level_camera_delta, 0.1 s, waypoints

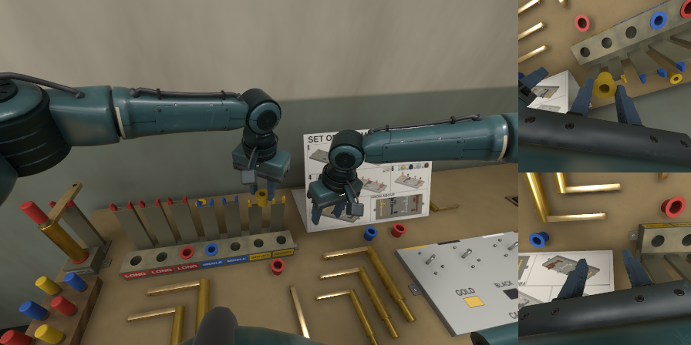R 173 435 352, 2 100 5, -94 4 -33, 54. L 8 358 361, 4 100 8, -90 0 44, 34. Base. Camera 571, 0 64 77, 100 0 0

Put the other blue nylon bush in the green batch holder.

R564506511498509501500 L541548482503500499467 B499500500
